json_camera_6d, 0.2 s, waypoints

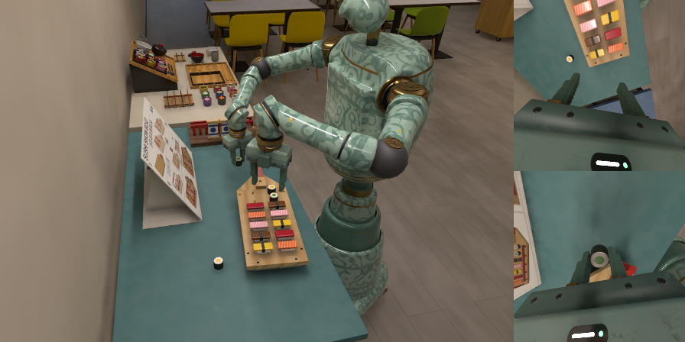R -76 -44 1540, 0 81 58, 79 -35 50, 31. L 31 33 1043, -1 82 57, 92 23 -32, 69. Base. Camera 1713, 1 -82 -57
{"right": {"position": [-0.076, -0.044, 1.540], "rotation": [-0.607, -0.466, 0.644, 0.795, -0.352, 0.495], "gripper": 0.031}, "left": {"position": [0.031, 0.033, 1.043], "rotation": [0.391, -0.519, 0.760, 0.920, 0.231, -0.315], "gripper": 0.069}, "base": [0.000, 0.000, 0.000]}

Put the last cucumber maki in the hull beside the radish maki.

{"right": {"position": [-0.054, -0.019, 1.490], "rotation": [-0.605, -0.463, 0.648, 0.796, -0.348, 0.494], "gripper": 0.026}, "left": {"position": [0.031, 0.033, 1.043], "rotation": [0.391, -0.519, 0.760, 0.920, 0.232, -0.315], "gripper": 0.069}, "base": [0.000, 0.000, 0.000]}
